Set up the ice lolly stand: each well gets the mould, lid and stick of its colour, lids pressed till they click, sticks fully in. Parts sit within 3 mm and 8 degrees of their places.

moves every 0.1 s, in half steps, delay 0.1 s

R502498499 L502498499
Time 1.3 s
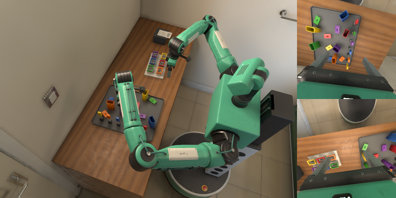C557 R551750472500600500469500405110e612709540 L483743400500600499469500405110e508700312

B500502505
B502508517
B503516532
B504524547
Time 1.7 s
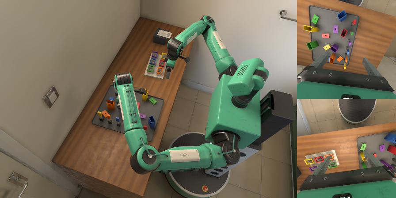C557 R548750468499600499472499404110e608709538 L482743394500600499473499404110e509700308

B504530559
L503498492 B505534566
B505536570
R504498500 B505535569
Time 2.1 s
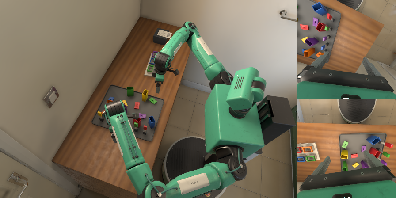C557 R528750437500600500489500401110e578709520 L476743353501600500490500400110e518700276

B504532564
B503527555
B503520542
B502513526
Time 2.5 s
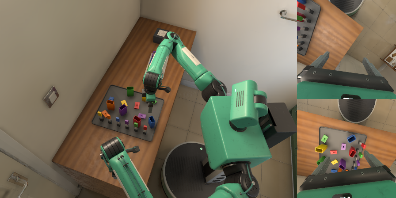C557 R515749404500600500507500400110e548709494 L478743312501600500508500400110e534700243

hold
hold
hold
hold
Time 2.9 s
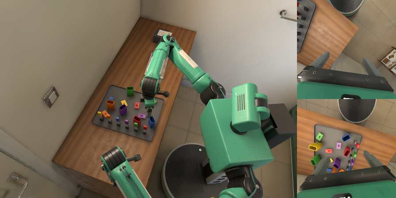C557 R513750400500600500510500401110e541709486 L480743306501600500511500401110e539700235

hold
hold
hold
hold
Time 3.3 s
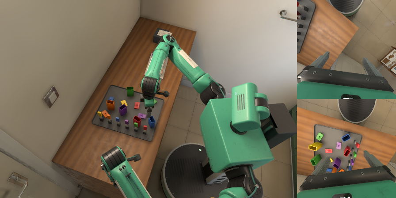C557 R513750399500600500510500401110e541709486 L480743306501600500511500401110e539700236

R493512499500514500488
R481526498500528500474
R477536498500536500500
R477538498500538500486
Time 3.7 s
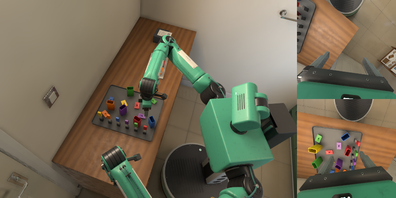C557 R510753399500600499497499400084e541710486 L480743306501600500511500401110e539700236

R476538497500538500500
R474536497501538502487
R475536499501538502500
R475538499500540500486e489510492
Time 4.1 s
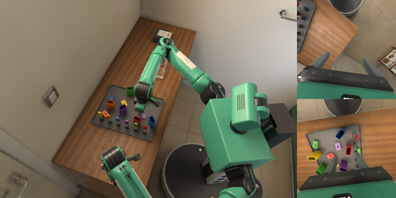C557 R504762399500600500468500405057e539713485 L480743306501600500511500401110e539700236

R477538498500540500500e489508492
R479538497501536502500e489510492
R486538498501522502500e490516494
R495536498500508500500e494514496
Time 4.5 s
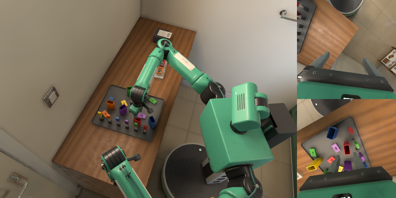C557 R499771399500600500444500417043e537715484 L480743306501600500511500401110e539700236

R500522500
R502510499
hold
R504500498
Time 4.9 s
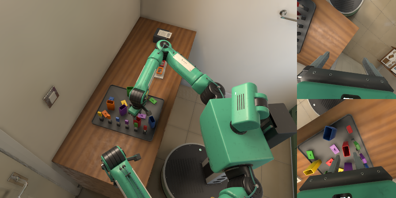C557 R499775399500600500443500418043e536717484 L480743306501600500511500401110e539700236

hold
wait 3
R504496498
hold
R504496498
